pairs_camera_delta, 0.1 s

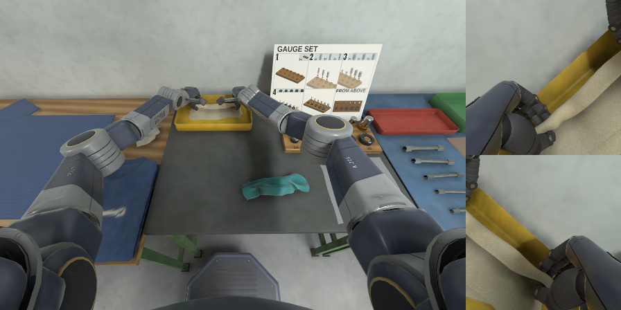R 17 -235 845, -5 32 95, -17 -94 31, 11, tips 15 34 124, 21 60 126, 4 60 125, -13 62 123, -28 62 110. L -170 -234 847, 5 32 95, -17 94 -31, 14, tips 15 -33 124, 21 -61 126, 4 -63 125, -13 -62 123, -29 -65 111. Base. Head 0 54. Camera 582, 0 -58 -82

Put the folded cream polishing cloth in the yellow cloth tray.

R: position x=-1 y=-3 z=+2 rotation rx=+2.0 ry=-0.2 rz=+0.1 grip=+17 thumb thumb_x=+0 thumb_y=-9 thumb_z=+0 index index_x=+0 index_y=+8 index_z=-1 middle middle_x=+0 middle_y=+8 middle_z=+0 ring ring_x=+0 ring_y=+5 ring_z=-1 little little_x=+1 little_y=+7 little_z=-1 | L: position x=+0 y=-3 z=+2 rotation rx=+2.0 ry=+0.0 rz=+0.0 grip=+13 thumb thumb_x=+0 thumb_y=+7 thumb_z=+0 index index_x=+0 index_y=-7 index_z=-1 middle middle_x=+0 middle_y=-5 middle_z=+0 ring ring_x=+0 ring_y=-5 ring_z=-1 little little_x=+1 little_y=-5 little_z=+0
